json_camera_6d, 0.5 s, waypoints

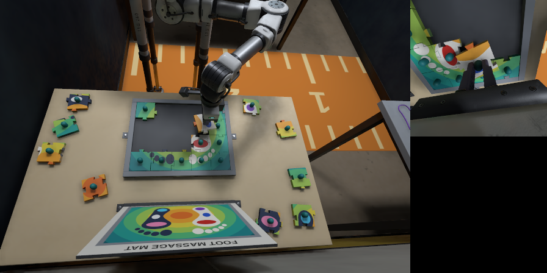R 2 -63 742, -13 42 90, -7 -91 42, 17. Base. Camera 711, 12 -43 -89
{"arm": {"position": [0.002, -0.063, 0.742], "rotation": [-0.990, 0.011, -0.143, -0.070, -0.905, 0.419], "gripper": 0.017}, "base": [0.000, 0.000, 0.000]}

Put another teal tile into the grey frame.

{"arm": {"position": [-0.016, -0.054, 0.760], "rotation": [-0.979, -0.200, -0.040, 0.162, -0.881, 0.444], "gripper": 0.000}, "base": [0.000, 0.000, 0.000]}
